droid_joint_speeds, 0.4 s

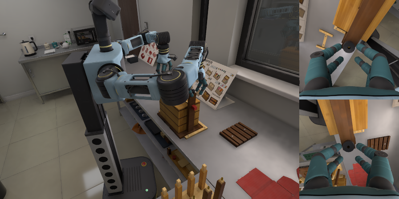R joints 100 42 -89 102 99 -96 51, 464 -149 301, 0 0 -100, 98 18 0, 33, tips 18 -24 131, 19 24 131, -19 24 131, -19 -24 131. L joints 94 44 -80 125 -81 99 -52, 363 115 301, 1 0 -100, -69 -72 0, 33, tips 19 24 131, 19 -25 131, -19 -22 131, -19 22 130. Torso joints 782. Base. Camera 183 -857 753, 6 84 -54, 99 -12 -9

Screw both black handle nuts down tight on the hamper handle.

[-0.09, -0.14, 0.11, -0.15, -0.05, -0.05, -2.19, 0.71, 0.000, 0.000, 0.000, 0.000, 0.000, 0.000, 0.000, 0.000, 0.000, 0.000, 0.000, 0.000, 0.14, -0.14, -0.14, -0.06, 0.06, -0.09, 2.24, 0.71, 0.000, 0.000, 0.000, 0.000, 0.000, 0.000, 0.000, 0.000, 0.000, 0.000, 0.000, 0.000, -0.001, 0.000, 0.000, 0.000]
